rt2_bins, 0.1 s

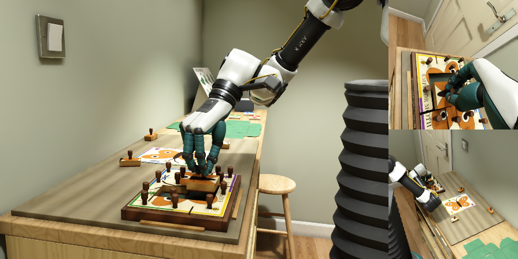R 360 -356 80, 4 0 -100, 96 -27 4, 3, tips 15 37 124, 24 54 126, 6 56 125, -10 43 56, -22 42 51. Base. Camera 902 -29 277, -82 -54 -19, -55 84 1

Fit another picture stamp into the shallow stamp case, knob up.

0 129 128 128 128 128 130 255 128 128 128 128 128 128 128 128 128 128 128 128 128 128 128 128 128 128
